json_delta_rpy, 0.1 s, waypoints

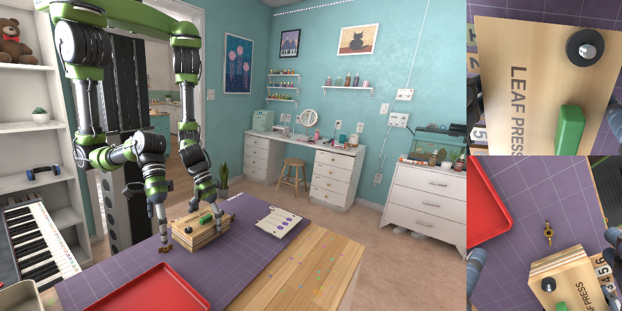R 422 -244 977, 1 0 -100, -89 46 -1, 123, tips 0 -70 146, 12 70 146, -12 70 146. L 453 -72 913, -1 0 -100, 99 -12 -1, 111, tips 0 67 145, 12 -61 146, -12 -61 146. Base. Camera 903 -597 1370, -52 80 -30, 83 56 4

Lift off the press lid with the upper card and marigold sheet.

{"right": {"position": {"x": 0.4, "y": -0.1, "z": -0.2}, "thumb": {"thumb_x": 0.0, "thumb_y": -0.3, "thumb_z": -0.1}, "index": {"index_x": 0.0, "index_y": -0.8, "index_z": -0.2}, "middle": {"middle_x": 0.0, "middle_y": -0.5, "middle_z": -0.1}}, "left": {"position": {"x": 0.9, "y": -0.1, "z": -0.6}, "rotation": {"roll": 0.4, "pitch": -0.5, "yaw": 0.4}, "grip": 0.72, "thumb": {"thumb_x": 0.0, "thumb_y": -25.3, "thumb_z": 3.0}, "index": {"index_x": 0.0, "index_y": 18.2, "index_z": 3.0}, "middle": {"middle_x": 0.0, "middle_y": 18.3, "middle_z": 3.0}}, "base": {"forward": -0.6, "left": 0.6, "turn_left": 0.0}}
